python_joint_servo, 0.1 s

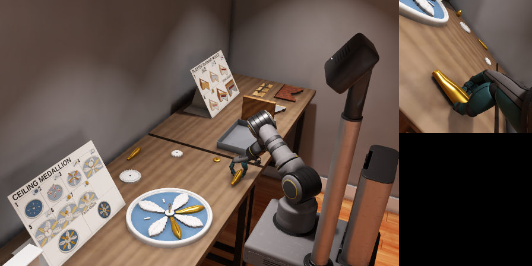R joints 29 60 -36 91 -87 -55 59, 404 -353 25, 0 -1 -100, 100 6 0, 25, tips 13 20 104, 17 58 105, 3 57 105. Torso joints 586. Base. Camera -149 1230 1146, 38 -79 -48, -89 -45 4
arm.servo_j([0.514, 1.045, -0.633, 1.583, -1.519, -0.964, 1.036])
arm.gripper.move(0.025)
arm.move_thumb(0.013, 0.020, 0.104)
arm.move_index(0.017, 0.058, 0.105)
arm.move_middle(0.003, 0.057, 0.105)
torso.move(0.586)
base.move(0.000, 0.000, 0.000)

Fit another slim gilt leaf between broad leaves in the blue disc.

arm.servo_j([0.384, 0.968, -0.633, 1.658, -1.548, -0.951, 1.033])
arm.gripper.move(0.010)
arm.move_thumb(0.014, 0.032, 0.102)
arm.move_index(0.017, 0.051, 0.104)
arm.move_middle(0.004, 0.054, 0.104)
